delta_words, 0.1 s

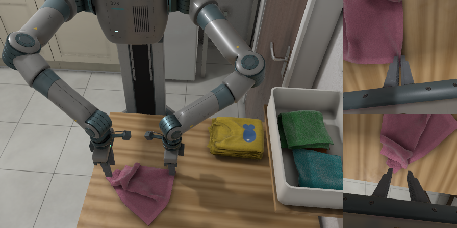R -236 1082 725, 1 100 4, -9 4 -100, 40. L -8 1163 766, 0 100 -1, 8 1 100, 6. Base. Camera 1184, -1 74 68, 100 1 0

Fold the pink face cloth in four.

R right 0 L right 8 up 3 away 10 tipright 3 open 1 B500500500
